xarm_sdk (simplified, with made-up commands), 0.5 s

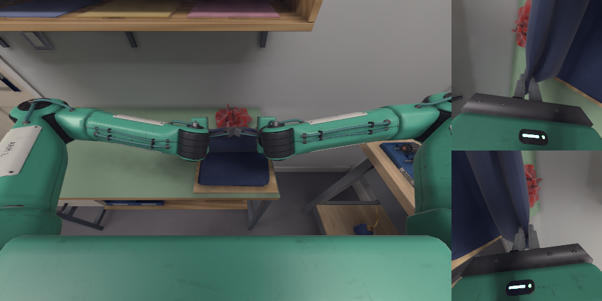R 538 -124 1017, 80 1 -60, 60 1 80, 8. L 537 80 1016, 80 1 -60, -60 -1 -80, 8. Base. Head 0 52. Camera 130 0 1421, 61 0 -79, 0 -100 0
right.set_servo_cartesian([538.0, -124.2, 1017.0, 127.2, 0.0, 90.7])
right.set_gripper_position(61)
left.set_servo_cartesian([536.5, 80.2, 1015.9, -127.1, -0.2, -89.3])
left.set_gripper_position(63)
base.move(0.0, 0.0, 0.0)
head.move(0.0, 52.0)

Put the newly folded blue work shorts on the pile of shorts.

right.set_servo_cartesian([493.5, -124.1, 970.8, 131.7, -0.2, 90.6])
right.set_gripper_position(41)
left.set_servo_cartesian([492.0, 80.7, 969.5, -131.7, 0.3, -89.0])
left.set_gripper_position(44)
base.move(0.0, -0.2, 0.0)
